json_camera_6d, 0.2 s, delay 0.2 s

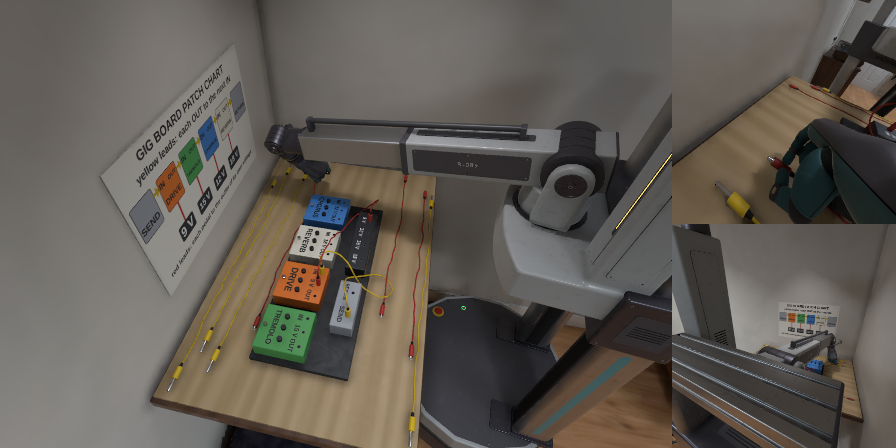R -69 -167 1333, -4 40 92, 99 15 -2, 0, tips 18 36 103, 19 57 103, 7 32 70, -8 28 64, -17 31 56. Base. Camera 902, -1 -69 -72
{"arm": {"position": [-0.069, -0.167, 1.333], "rotation": [0.146, -0.905, 0.401, 0.988, 0.151, -0.018], "gripper": 0.000, "thumb": [0.018, 0.036, 0.103], "index": [0.019, 0.057, 0.103], "middle": [0.007, 0.032, 0.070], "ring": [-0.008, 0.028, 0.064], "little": [-0.017, 0.031, 0.056]}, "base": [0.000, 0.000, 0.000]}

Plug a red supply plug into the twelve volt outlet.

{"arm": {"position": [-0.074, -0.158, 1.346], "rotation": [0.105, -0.901, 0.422, 0.993, 0.120, 0.009], "gripper": 0.000, "thumb": [0.018, 0.038, 0.101], "index": [0.020, 0.052, 0.101], "middle": [0.007, 0.032, 0.070], "ring": [-0.008, 0.028, 0.063], "little": [-0.017, 0.031, 0.058]}, "base": [0.000, 0.000, 0.000]}
